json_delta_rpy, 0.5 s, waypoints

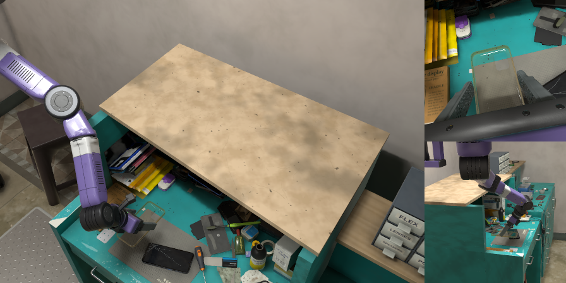R 362 -593 75, 59 0 -81, 0 -100 0, 80. Camera -155 -1248 1339, 55 39 -74, 58 -82 0

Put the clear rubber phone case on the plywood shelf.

{"arm": {"position": {"x": -7.5, "y": -11.6, "z": 199.6}, "rotation": {"roll": 0.2, "pitch": 0.0, "yaw": -13.4}, "grip": 0.70}}
